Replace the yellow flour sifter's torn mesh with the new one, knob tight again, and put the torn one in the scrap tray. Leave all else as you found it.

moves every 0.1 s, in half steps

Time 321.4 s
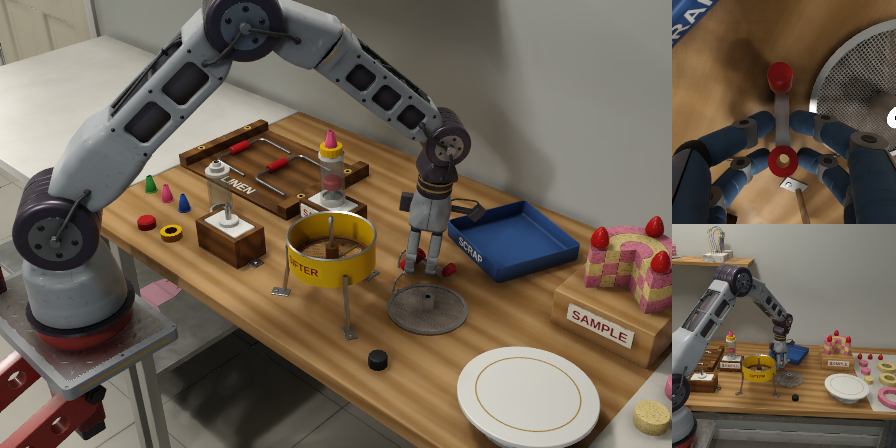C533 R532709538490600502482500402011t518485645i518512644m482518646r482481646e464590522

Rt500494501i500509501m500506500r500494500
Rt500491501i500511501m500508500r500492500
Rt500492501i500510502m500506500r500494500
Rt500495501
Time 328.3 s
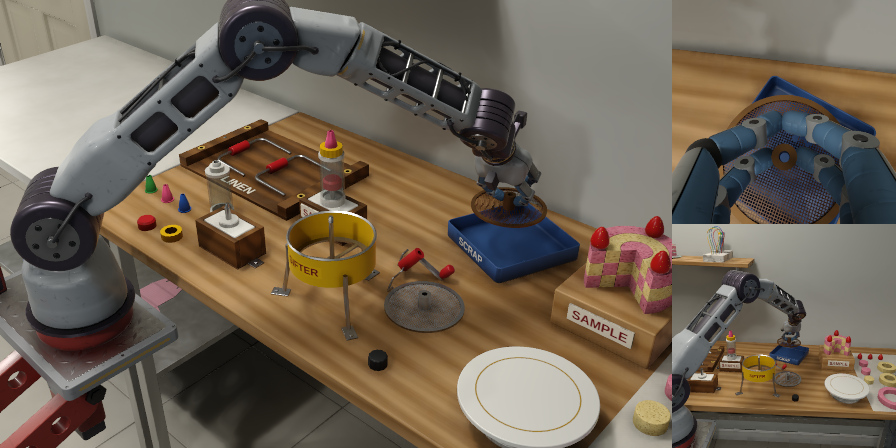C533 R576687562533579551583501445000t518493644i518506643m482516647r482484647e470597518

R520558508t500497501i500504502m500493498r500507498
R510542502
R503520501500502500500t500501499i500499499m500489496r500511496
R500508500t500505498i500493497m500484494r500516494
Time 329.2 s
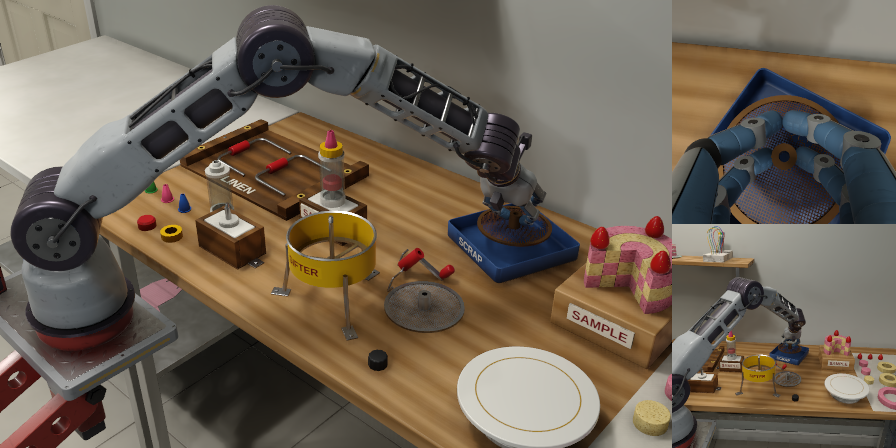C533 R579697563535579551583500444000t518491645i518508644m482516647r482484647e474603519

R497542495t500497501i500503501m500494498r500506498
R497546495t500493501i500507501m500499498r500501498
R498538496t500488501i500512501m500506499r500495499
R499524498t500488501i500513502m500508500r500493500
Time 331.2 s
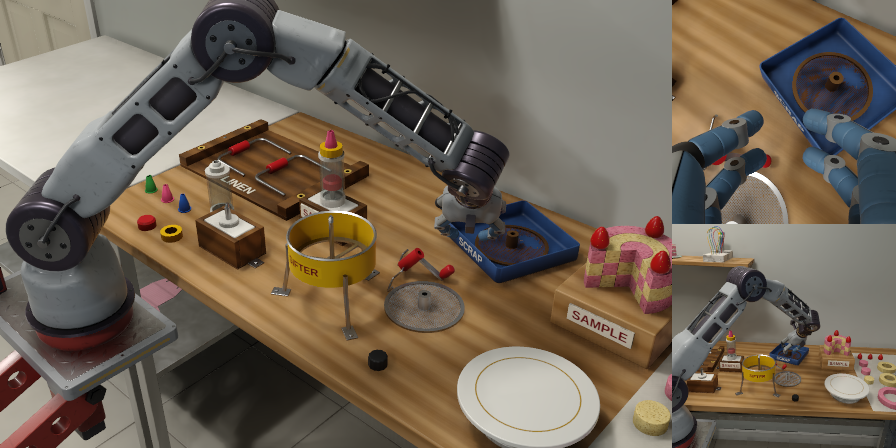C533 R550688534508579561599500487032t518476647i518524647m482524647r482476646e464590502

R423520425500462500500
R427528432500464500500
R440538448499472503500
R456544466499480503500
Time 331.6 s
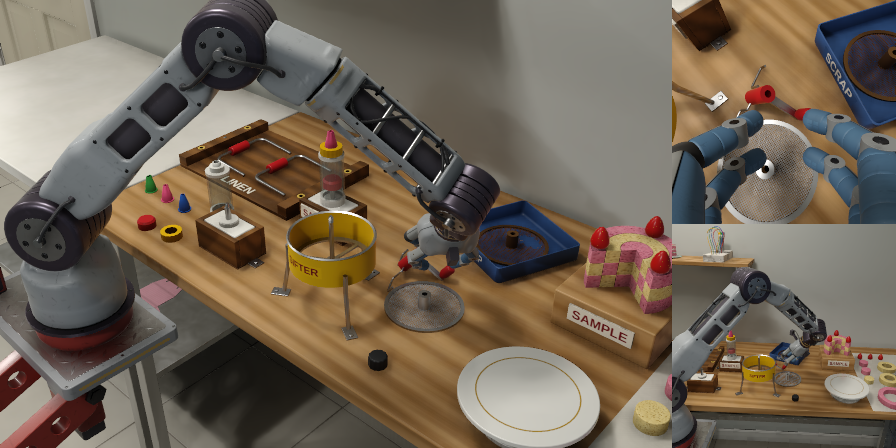C533 R536694521494579561600500510032t518476647i518524647m482524647r482476646e463590495

R472542485
R486532494500496500500
R495518498
hold
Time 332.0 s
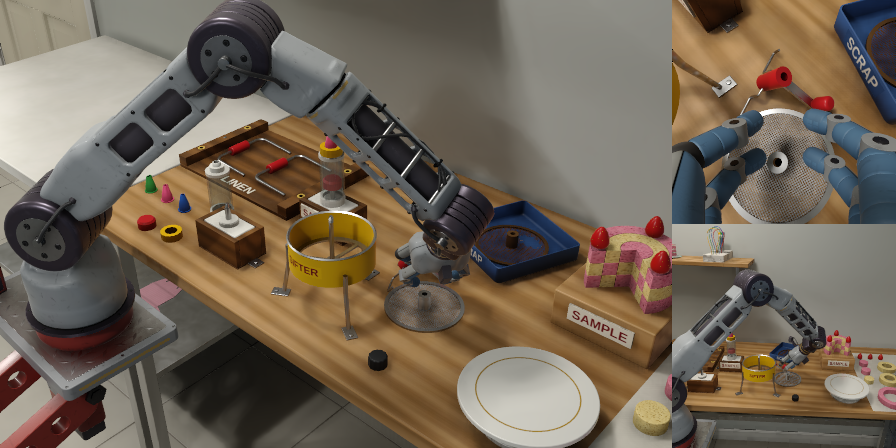C533 R533700520492579561599500513032t518476647i518524647m482524647r482476646e465592494

hold
R500500500
R500502500
R498508496500494500500
R496516493500488500500
R495528494500486500500
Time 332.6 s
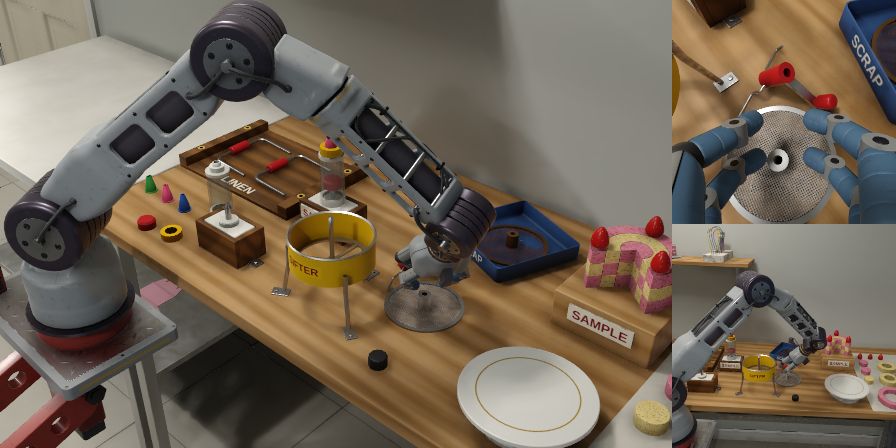C533 R533701519490579561599500517032t518476647i518524647m482524647r482476646e466593493

R492534497500488500500t500502500i500498500m500498500r500501500
R493530499t500505500i500495500m500495500r500505500
R495520498t500509500i500492500m500492500r500508500
R497510499t500510500i500489500m500489500r500511500
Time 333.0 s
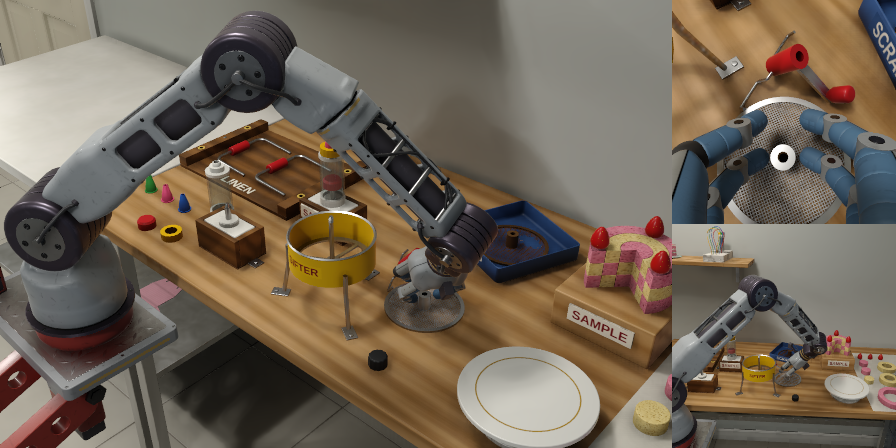C533 R531707518486579560598500522026t518479647i518521647m482521647r482479646e469596493

Rt500502499i500497499m500497499r500502499
Rt500504498i500493497m500492497r500507497
Rt500506497i500490495m500488495r500512495
Rt500508497i500489496m500487495r500513495
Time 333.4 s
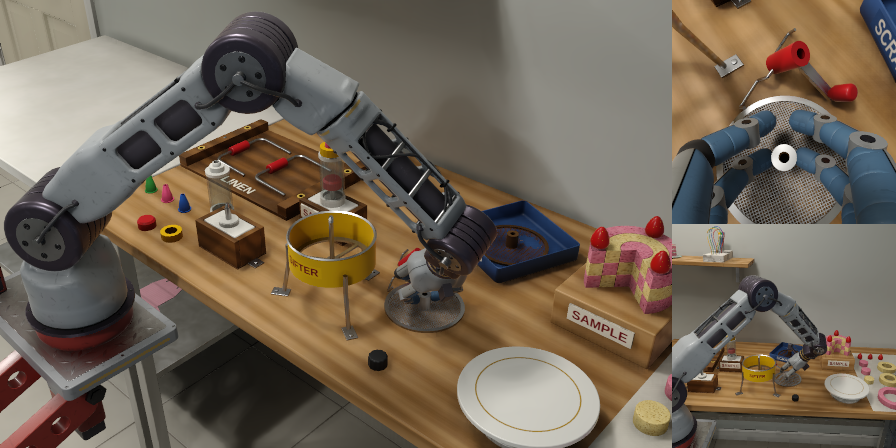C533 R531708518487579560598500522006t518488645i518510644m482516646r482484646e469597493

hold
Rt500502499i500497499
Rt500499501i500501501m500491497r500509497
R504490494t500495502i500507503m500496499r500503499
R507478487t500497501i500505502m500495498r500505499
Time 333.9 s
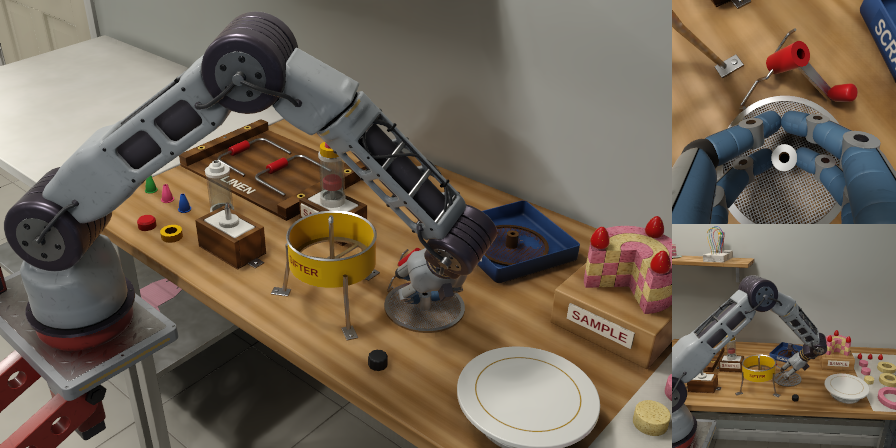C533 R531707518487579560598500522001t518490644i518507643m482516646r482484646e469596493

R515468472t500501499i500499499m500490496r500510496
R524464459t500505498i500494497m500487495r500513495
R529460447
R527458448
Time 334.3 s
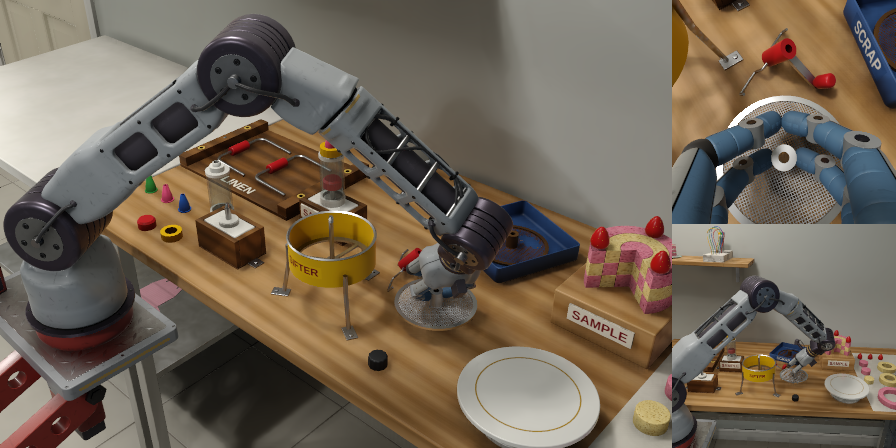C533 R535701512487579560598500522000t518492644i518506643m482515646r482484646e468597489

R518460464t500501500r500512496
R507458483500502500500t500499501i500501501m500491497r500509497
R493446499500508500500t500496502i500505502m500495499r500505499
R481430507500514500500t500500499i500499500m500490497r500510497
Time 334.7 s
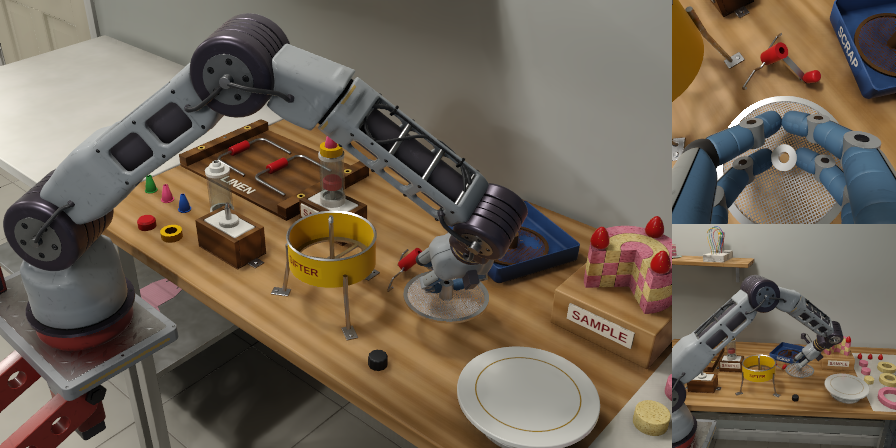C533 R538691506488579561598500520001t518491645i518507643m482516646r482484646e466594487

R472414512500518500500t500502498i500496498m500488495r500513495
R467404515500522500500r500513495
R456402520500526500500t500502500m500488495
R443408525500530500500t500501500
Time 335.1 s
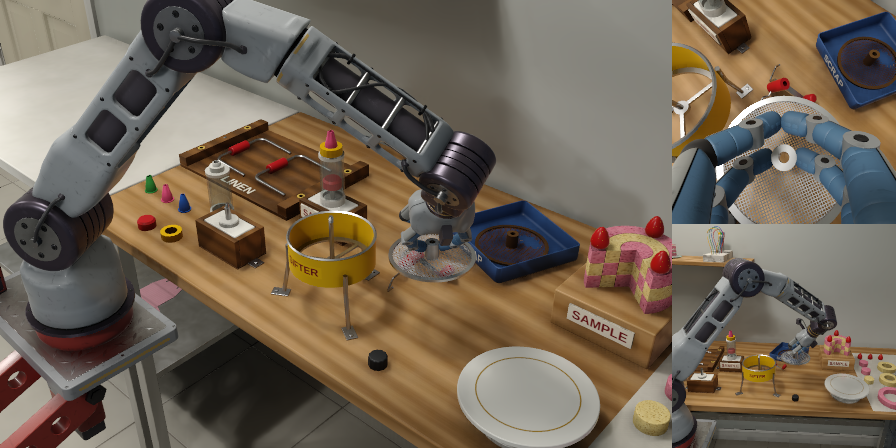C533 R531672509498579561600499504000t518492643i518505642m482515646r482484646e451579491

R429424532501530502500t500496502i500506503m500496499r500504499
R418442537501530502500t500495502m500497499
R407464543501530502500t500497501i500504501m500495498r500505498
R401480544500528500500t500503499i500496498m500489496r500511496
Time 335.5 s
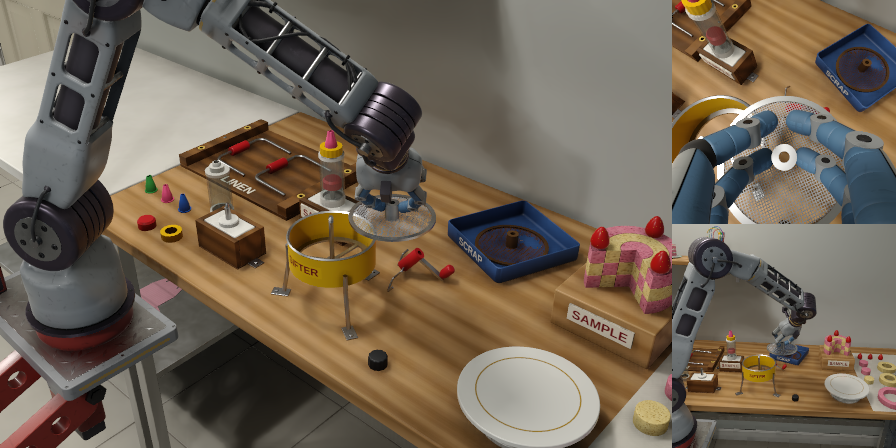C533 R515659516511579561598500482007t518488645i518510645m482516646r482483646e427565498

R405496542498524501500t500505498i500493497m500487495r500513495
R414504537498520501500
R434510529501516502500i500497499
R455516521501512502500
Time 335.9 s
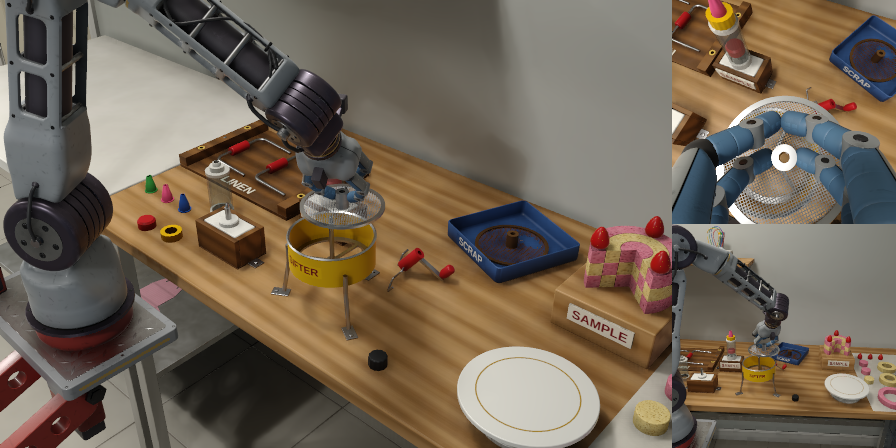C533 R497659523521579558594500467000t518491644i518505643m482516646r482484646e406559504

R477522512
R488524506500502500500
R496518502
hold
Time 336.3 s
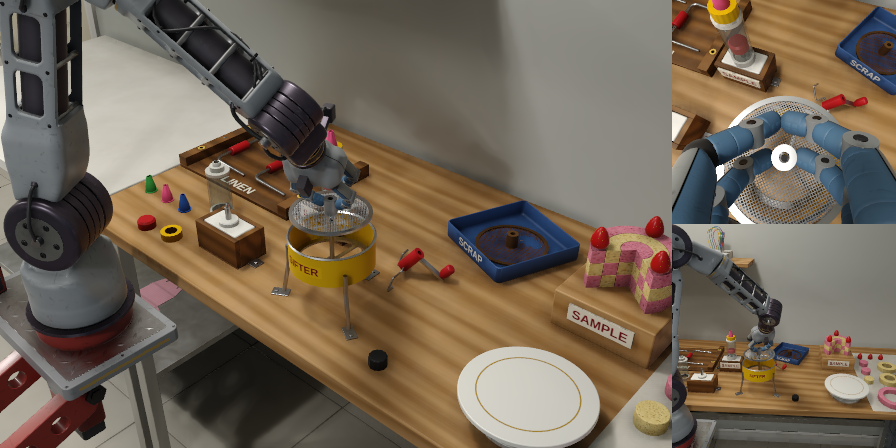C533 R494663524522579558593500464000t518491644i518505643m482516646r482484646e405559504

hold
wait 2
R500504500
R500506500
R500510500
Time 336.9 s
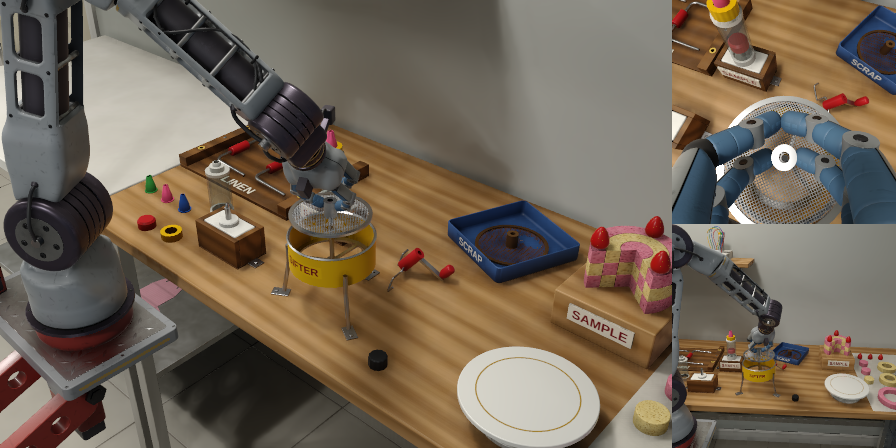C533 R494664525522579558593500464000t518491644i518505643m482516646r482484646e405559504

R502510499
R502512499
R500512500
R500512500
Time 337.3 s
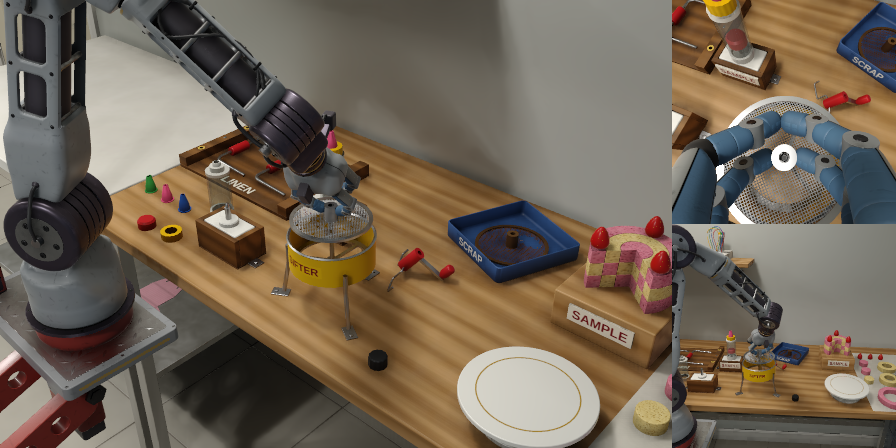C533 R494667524522579558593500464000t518491644i518505643m482516646r482484646e407559504

R500512500
R500510500
hold
R500502500
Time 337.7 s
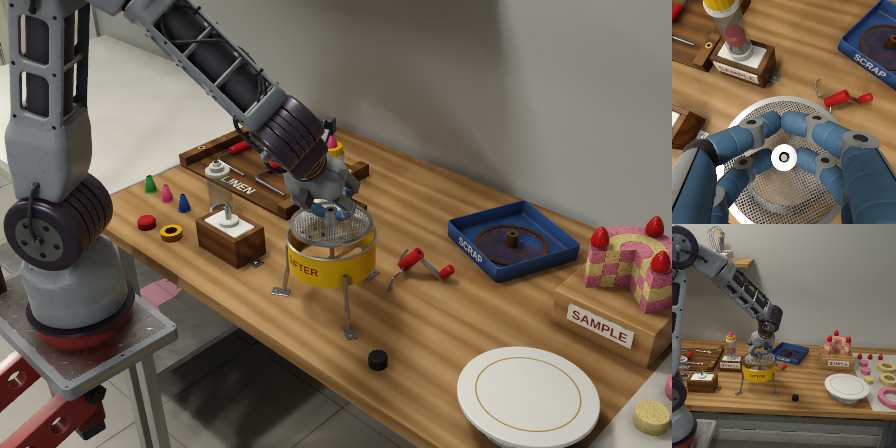C533 R494669524522579558593500464000t518491644i518505643m482516646r482484646e408559503

hold
hold
R500516500
R500536500
R500558500
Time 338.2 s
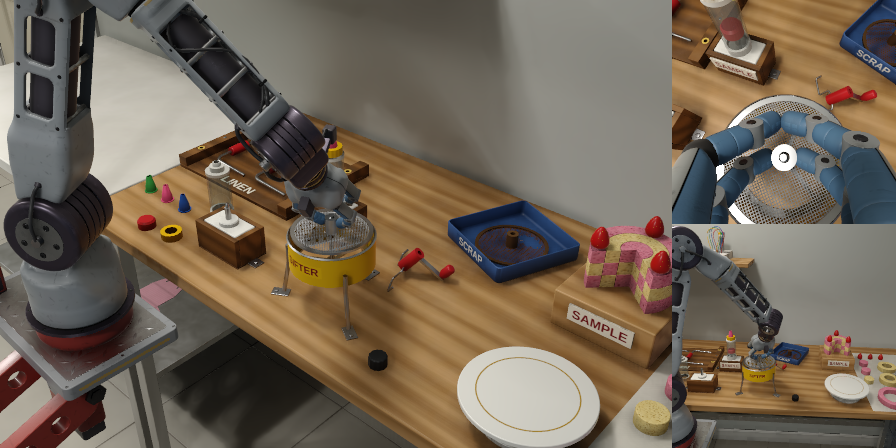C533 R494674525522579558593500464000t518491644i518505643m482516646r482484646e411560503

R499566498r500512496
R499564498t500498501i500503501m500492497r500508497
R500550500t500491502i500511503m500501499r500499499
R500530500t500487503i500517504m500507501r500494501
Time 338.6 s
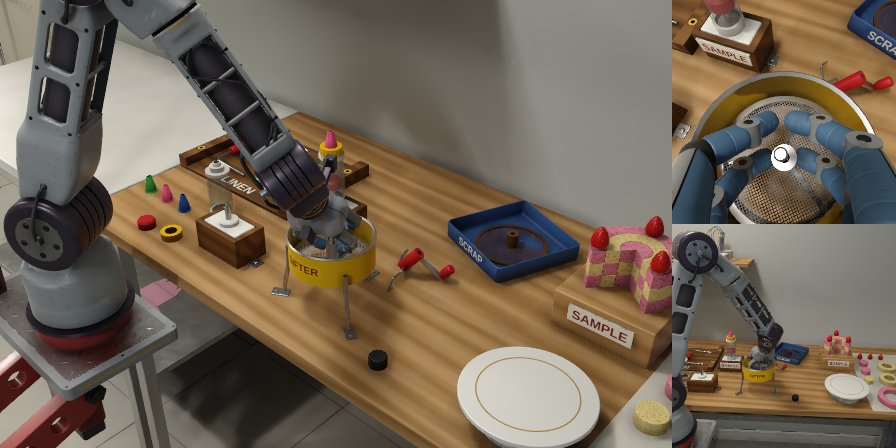C533 R494686524522579558593500464009t518486645i518511644m482517646r482483646e421563500

R500516500t500488502m500507501r500493501
Rm500506501r500494501
Rm500503500r500497500
Rm500501500r500499500
Ri500501500
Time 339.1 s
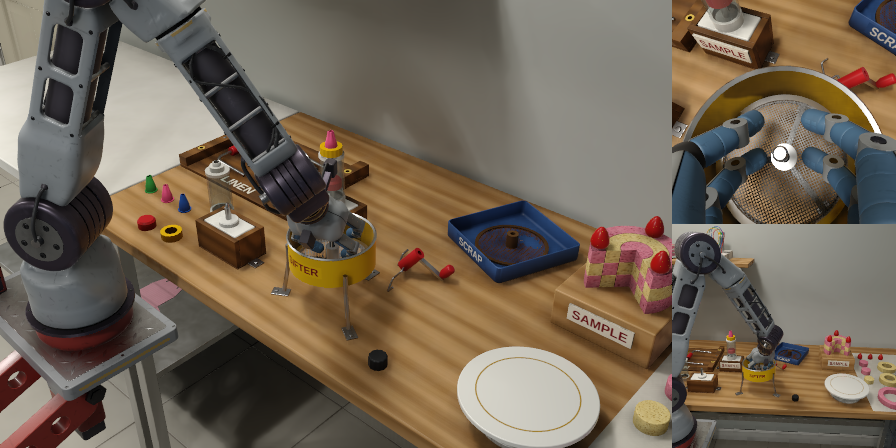C533 R494687524522579558593500464030t518477647i518522647m482523647r482477647e423563500

R500496500
R500482500
R500462500
R498436501
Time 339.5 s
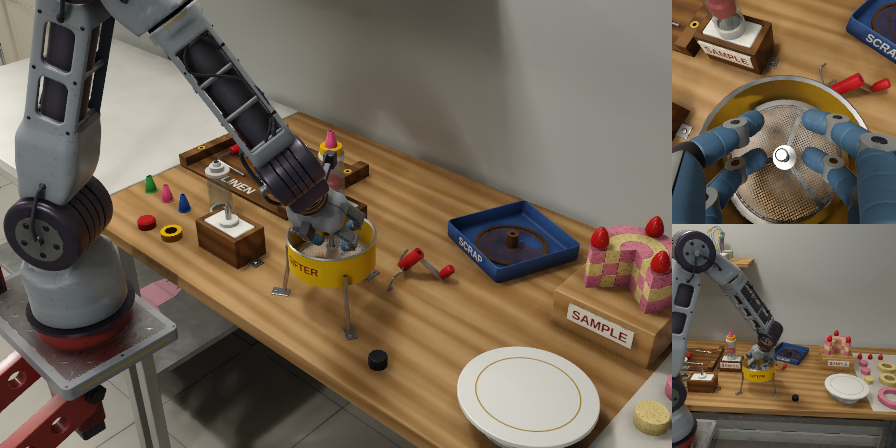C533 R494682524522579558593500464030t518477647i518523647m482523647r482477647e419562501

R500414500
R500398500498504501500
R501400502495508503500t500499500i500502500m500502500r500498500
R509426504489522505500t500497500i500503500m500503500r500497500
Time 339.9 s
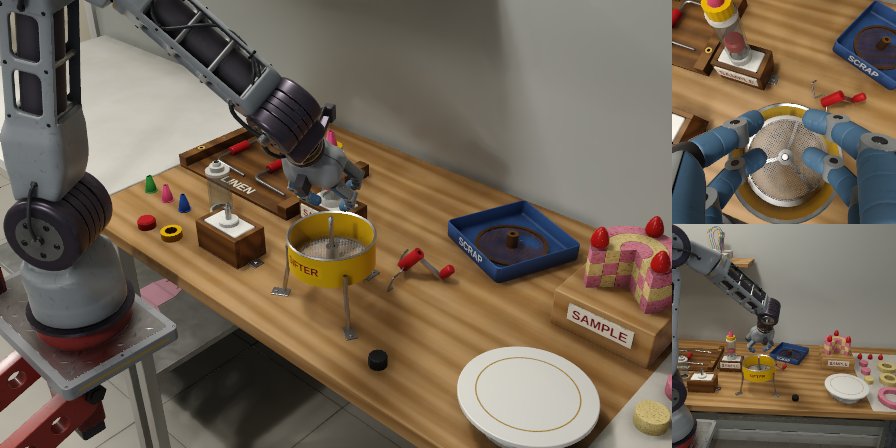C533 R494662524524581554592500460032t518476647i518524647m482524647r482476647e404559504

R522462507483534511500
R536496513479546515500
R550518515478552518500
R561536518479556520500
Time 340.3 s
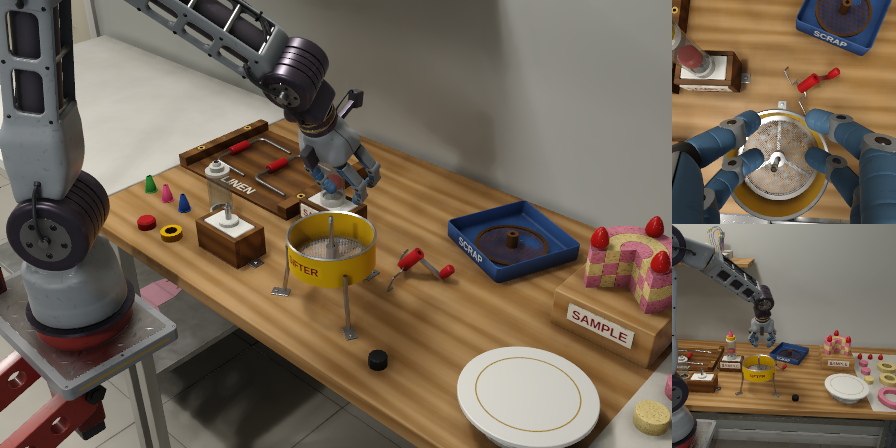C533 R502662527529590532574501432036t518474647i518526647m482526647r482474647e401558507

R568546519480556522500
R576554522481558525500
R582562521483562529500
R588570523485564532500
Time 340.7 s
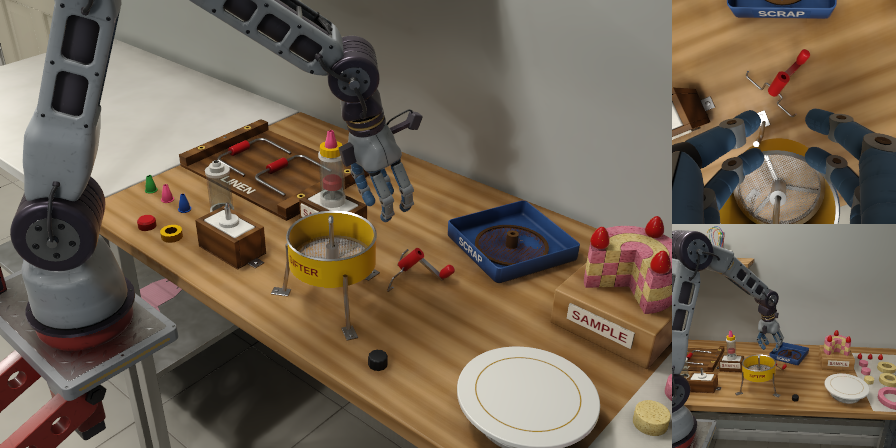C533 R518674531520598509540501408036t518474647i518526647m482526647r482474647e422563512

R590572522489566535500
R590572522493566535500
R586570519497564533500
R569568516500552527500
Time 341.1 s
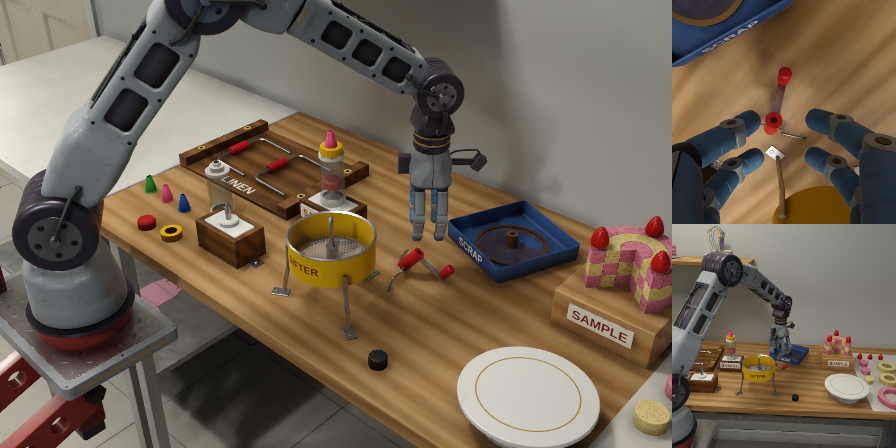C533 R535689535497600500495500400036t518474647i518526647m482526647r482474647e452580519

R548562511502536517500
R525550505502520508500
R512540501502508504500
R504524500501502502500
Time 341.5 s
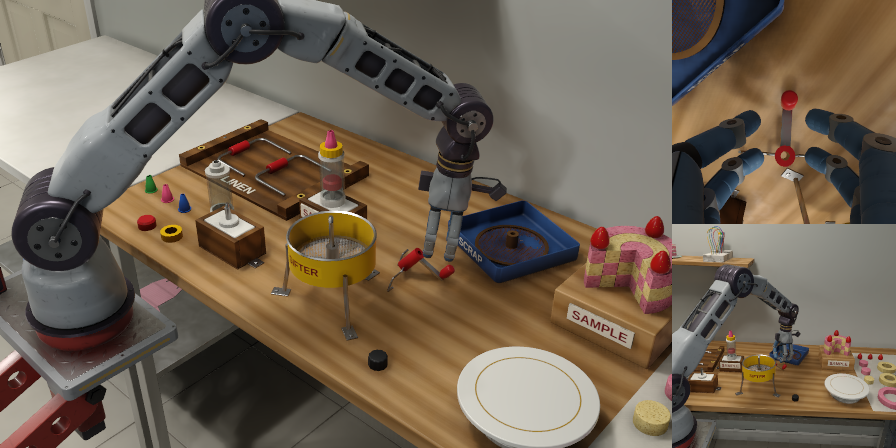C533 R540699537490599502482500402036t518474647i518526647m482526647r482474647e464591521

hold
hold
R487510500499508498500
R474522502500516500500
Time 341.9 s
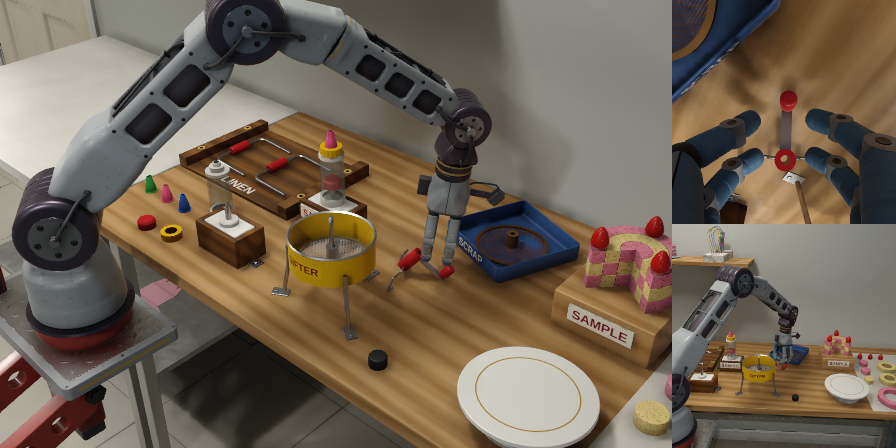C533 R539701537490600502478500402036t518474647i518526647m482526647r482474647e465591521

R464534505500518500500
R463540507500514500500t500502500i500498500m500498500r500502500
R469534509t500505500i500494500m500494500r500506500
R480524506t500509500i500491500m500491500r500509500
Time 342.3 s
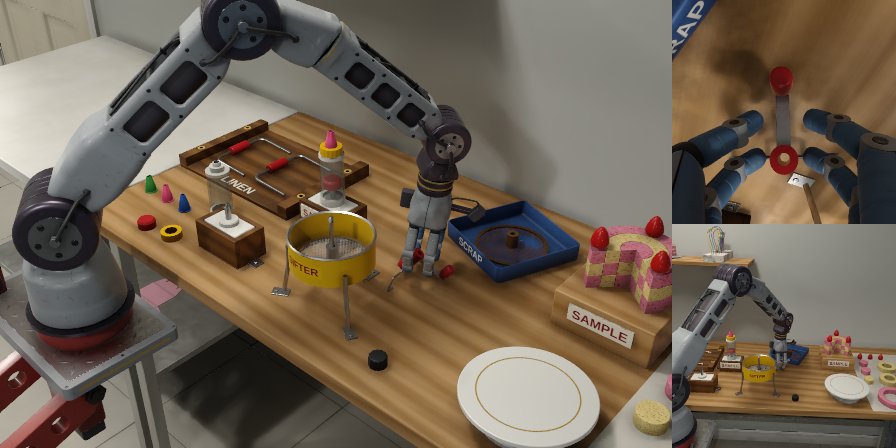C533 R532708538490600503471500404029t518477647i518522647m482523647r482477647e463590521

R490512503t500510500i500489500m500489500r500511500
Rt500511500m500489500r500511500
Rt500505500i500494500m500498500r500502500
Rt500501499i500498499m500496498r500504498
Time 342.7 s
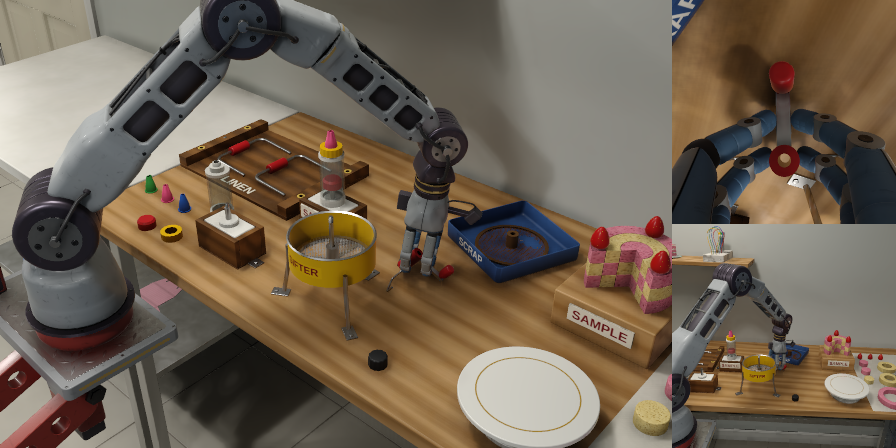C533 R531709538490599503471500404011t518487647i518513647m482518648r482483648e463590522

Rt500506497i500490496m500486494r500513495
Rt500512494i500482491m500477490r500523490
R500496500t500516492i500477488m500472486r500528486
R500480500r500528486
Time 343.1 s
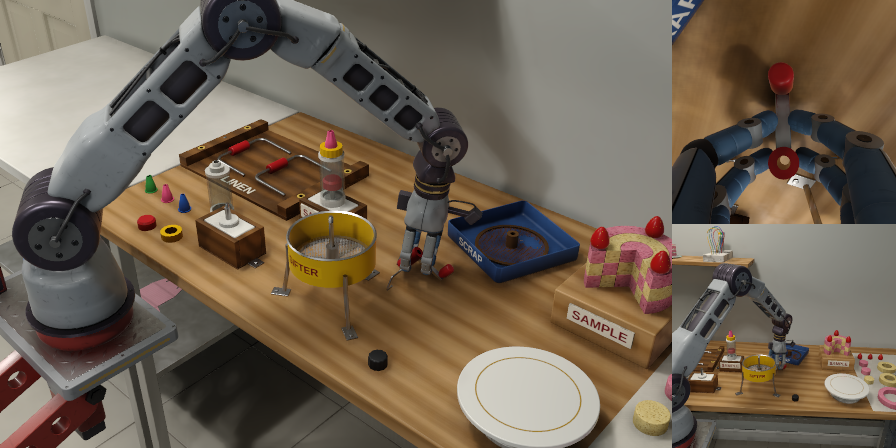C533 R531708538490599503471500404006t518489645i518511645m482516646r482485646e463590522

R498460501499498498500
R495434498498488492500m500473487r500527487
R487412497497476486500
R478396493495462478500
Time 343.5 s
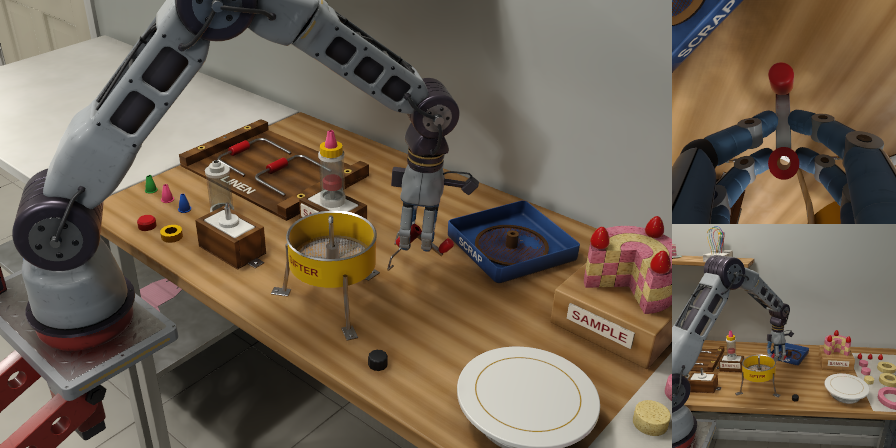C533 R530693538498600501482500402006t518489645i518511645m482515646r482485646e455582521

R469392491495452469500
R460394487500446464500
R451400483501442463500
R443412477506442463500
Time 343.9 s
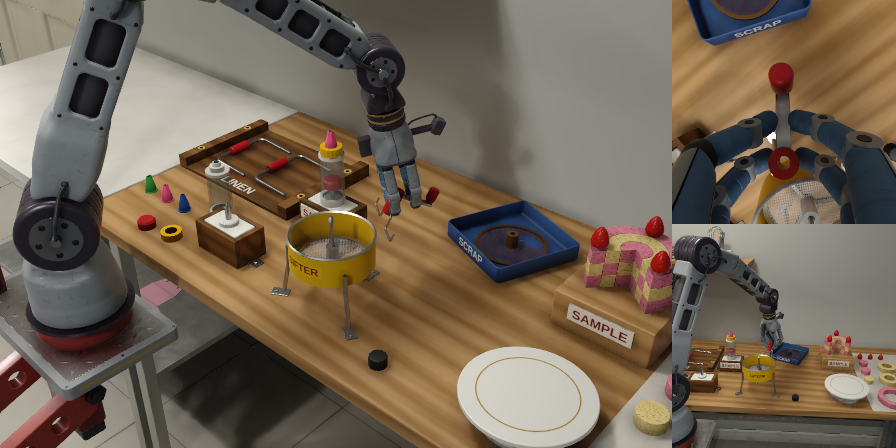C533 R522672535522597505522500402006t518489645i518511645m482515646r482485646e430567516

R434424476510444466500
R430444473511448469500
R427458472513452473500
R427470472515456477500
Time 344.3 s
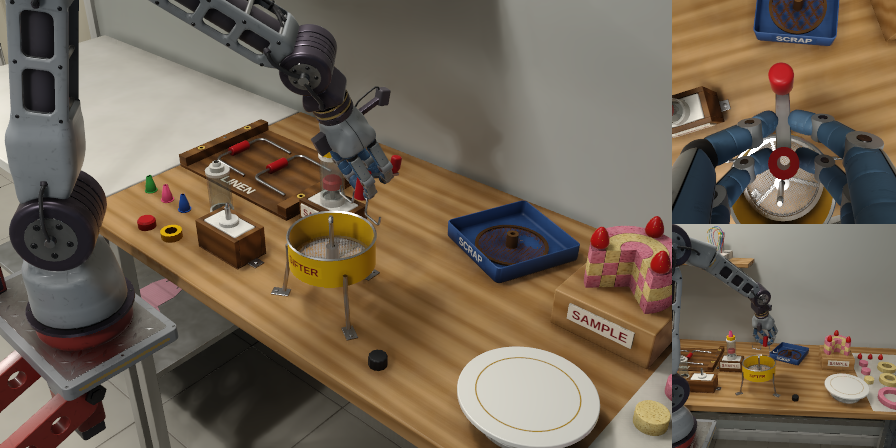C533 R508661529537589525555500416006t518489645i518511645m482515646r482485646e404559509

R427480472514458479500
R441498476513466482500
R458514483510474488500
R475528490505484493500
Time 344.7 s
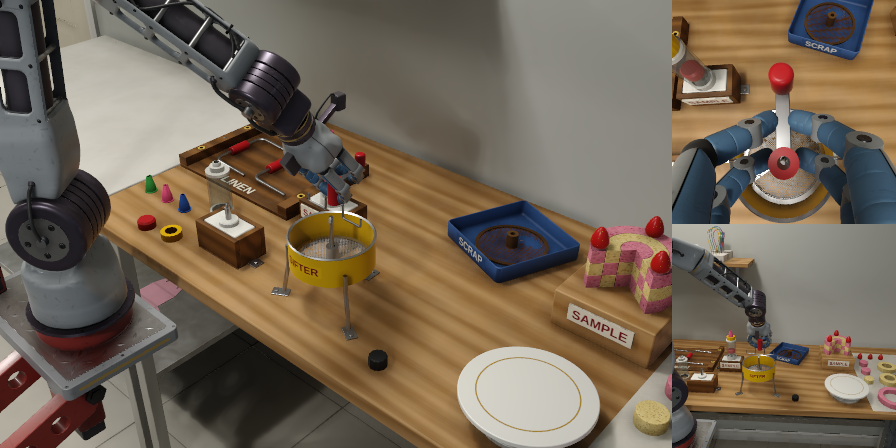C533 R497660525540583539570500429006t518489645i518511645m482515646r482485646e393557507

R488530495503492496500
R496522500
R500510500
hold
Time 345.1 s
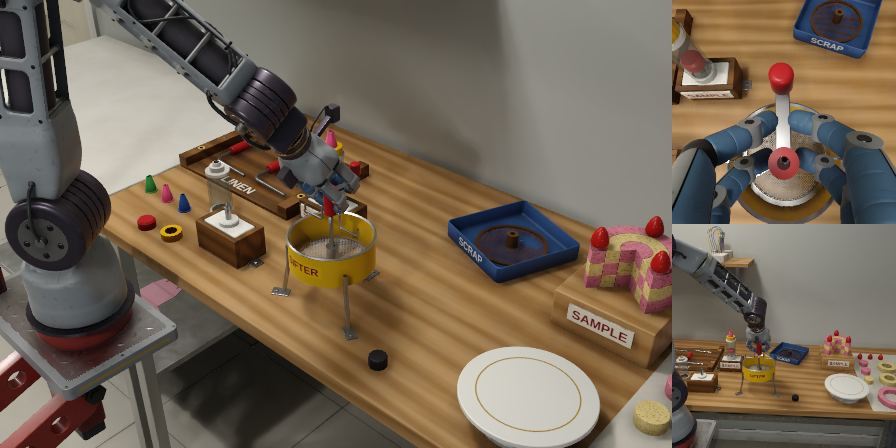C533 R495665525539582542573500432006t518489645i518511645m482515646r482485646e395558507

hold
hold
R500504500
R500508500
R501510502
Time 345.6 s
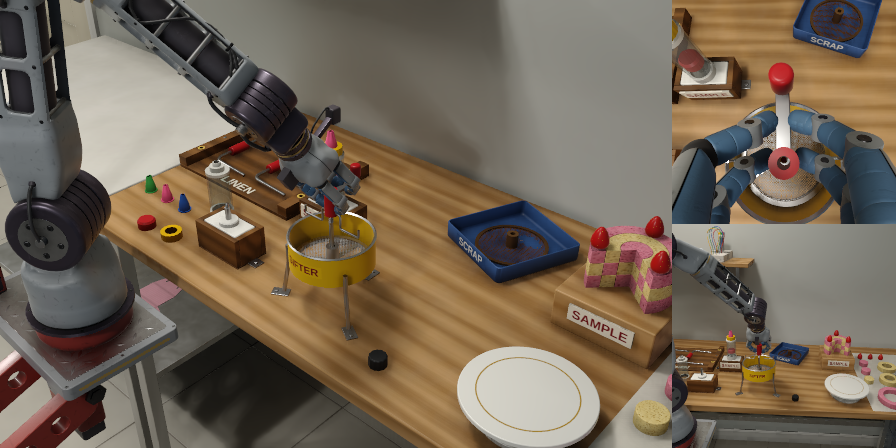C533 R496665525539582542573500432006t518489645i518511645m482515646r482485646e395558507

R501512502
R500512500
R499512498
R500512500
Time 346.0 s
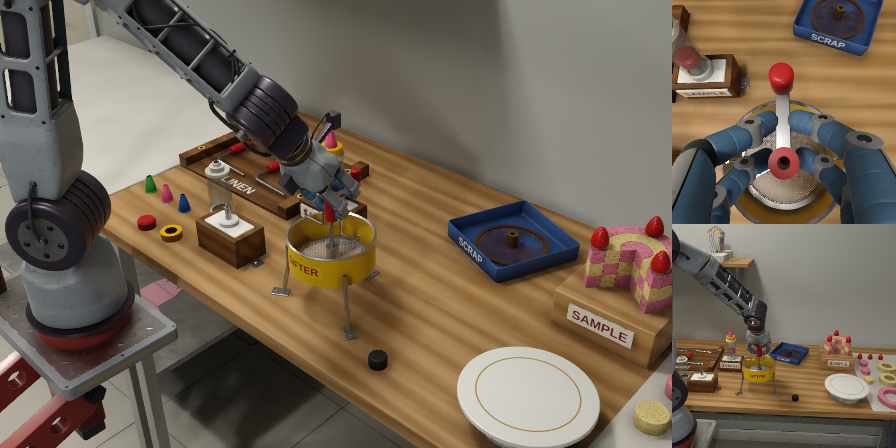C533 R496668525539582542573500432006t518489645i518511645m482515646r482485646e397558507

R500512500
R500512500
hold
R500498500
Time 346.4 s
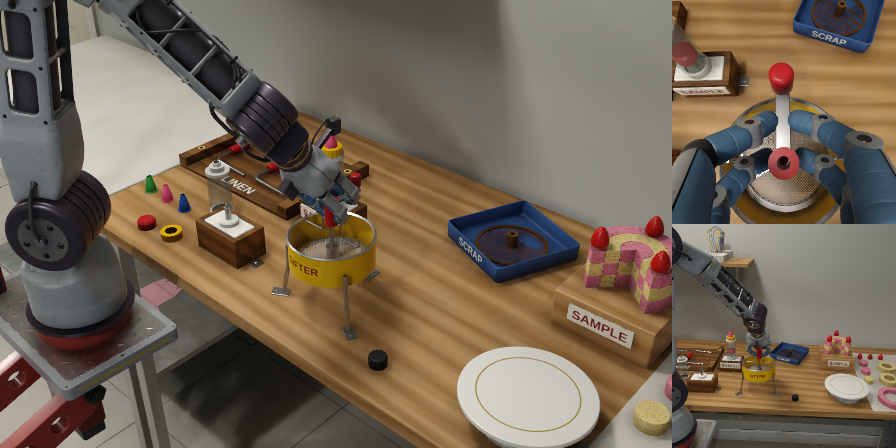C533 R496670525539582542573500432006t518489645i518511645m482515646r482485646e399558506

hold
hold
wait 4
R500502500
R498502501
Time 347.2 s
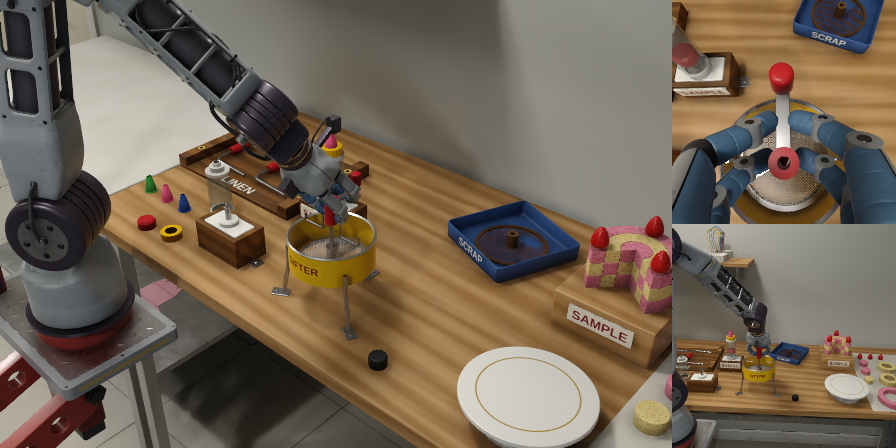C533 R496669525539582542573500432006t518489645i518511645m482515646r482485646e398558506

R497502499
R499502498
R503502496
hold
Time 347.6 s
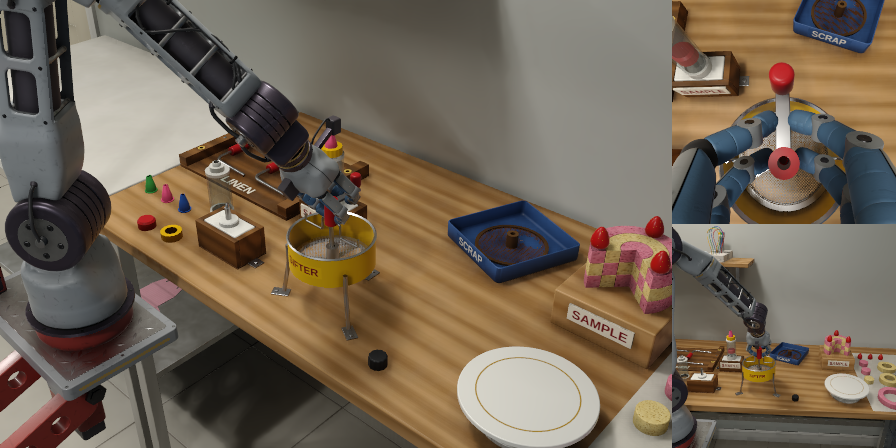C533 R496670524539582542573500432006t518489645i518511645m482515646r482484646e399558506

R503500501
hold
R501502502
hold
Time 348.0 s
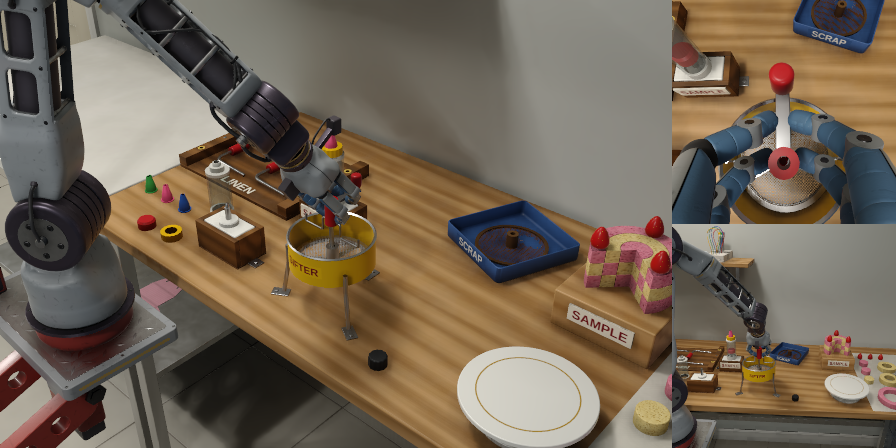C533 R496670525539582542573500432006t518489645i518511645m482515646r482485646e399558506

R498500501
R498500501
R500504500
hold
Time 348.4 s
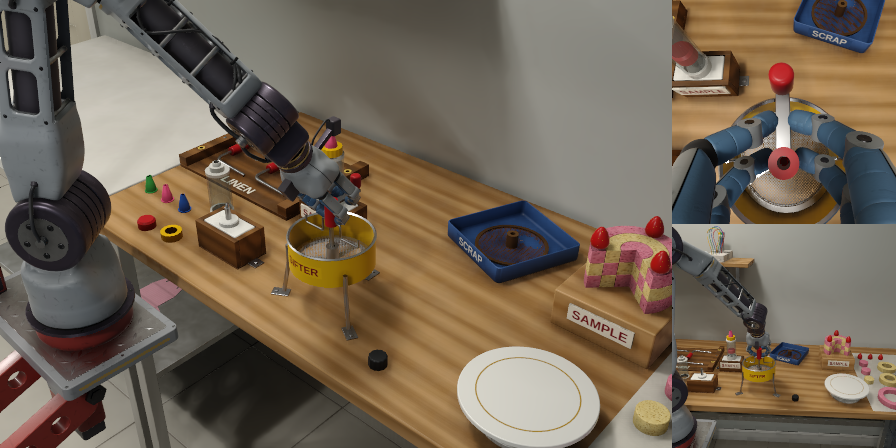C533 R496670525539582542573500432006t518489645i518511645m482515646r482485646e399558506

hold
R500500500
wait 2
R499518498
R499538498t500511495i500484493m500479491r500521490
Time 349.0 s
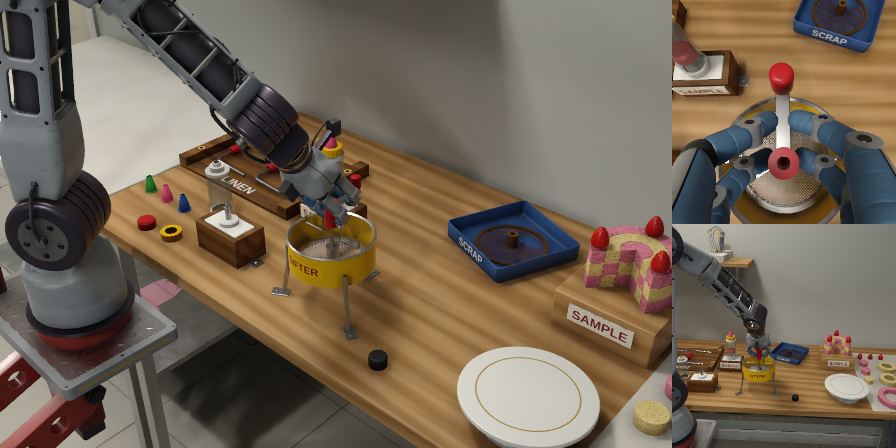C533 R495672525539582542573500432006t518489645i518511645m482515646r482485646e400558506

R502550499t500504499i500494498m500493498r500508498
R500546500t500499500i500501500m500500501r500500501
R500532500m500501500r500499500
R500516500t500500499
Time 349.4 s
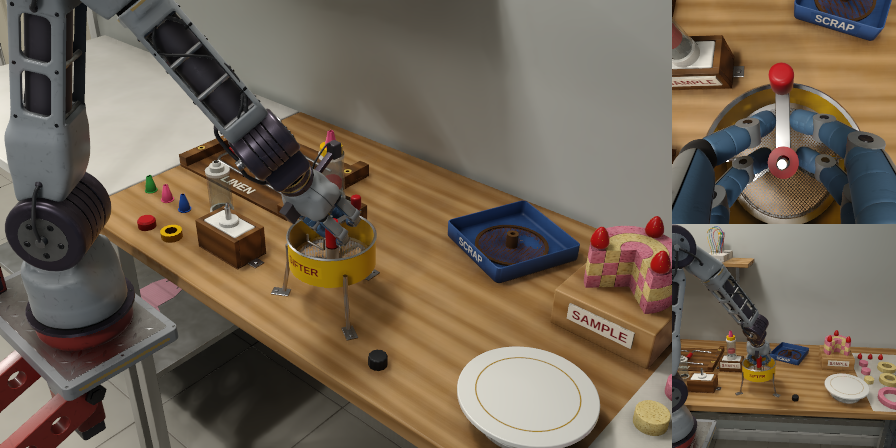C533 R496681525539582542573500432010t518487646i518513646m482517647r482482648e408559505

R500506500t500500499i500501500m500500499r500500499
Rt500497500i500503500m500503500r500498500
Rt500492500i500509500m500507499r500494499
Rt500488501i500512501m500510500r500490499
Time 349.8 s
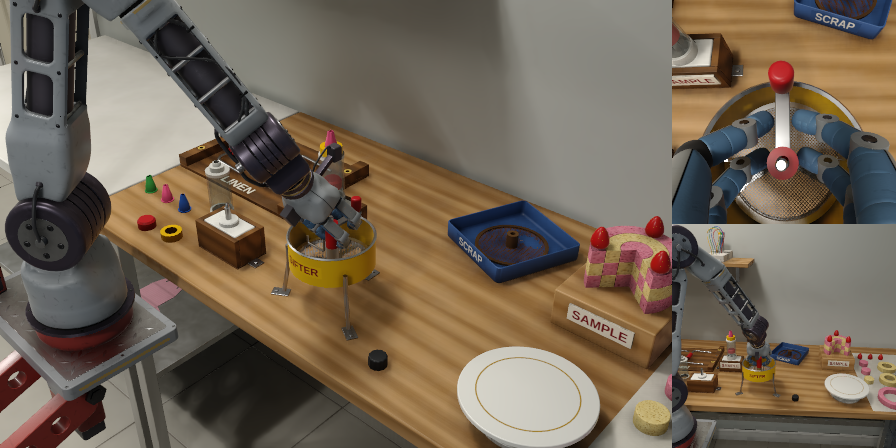C533 R496681525539582542573500432017t518483645i518516646m482520646r482480647e408559505

Rt500491501m500507500r500493500
Rr500497501
R500492500
R500474500r500501500
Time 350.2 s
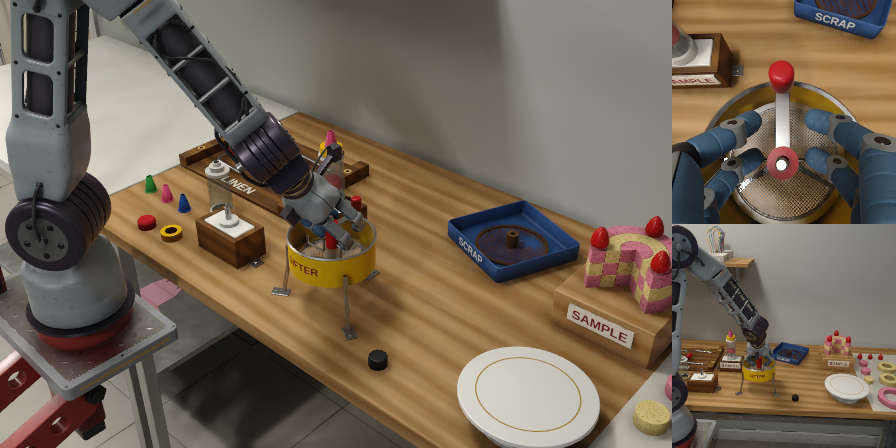C533 R496681525539582542573500432035t518474646i518525647m482526646r482473647e408559505

R500450500
R501428497500498500500
R504416491498490501500
R510418479494474505500
